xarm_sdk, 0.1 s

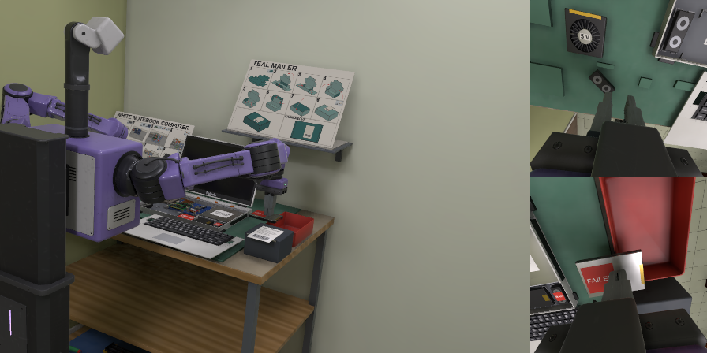R 553 -371 912, 0 0 -100, 1 -100 0, 2. L 379 169 910, -5 0 -100, 1 -100 0, 22. Base. Camera -1002 -1055 1486, 88 40 -26, 44 -89 10
right.set_servo_cartesian([553.1, -371.1, 912.2, -179.8, 0.1, 0.4])
right.set_gripper_position(19)
left.set_servo_cartesian([378.8, 169.3, 909.9, -179.8, 2.9, 0.5])
left.set_gripper_position(201)
base.move(0.0, 0.0, 0.0)

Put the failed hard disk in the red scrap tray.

right.set_servo_cartesian([558.0, -399.2, 913.5, -180.1, 0.0, 0.3])
right.set_gripper_position(2)
left.set_servo_cartesian([378.6, 169.4, 910.0, -179.7, 2.9, 0.5])
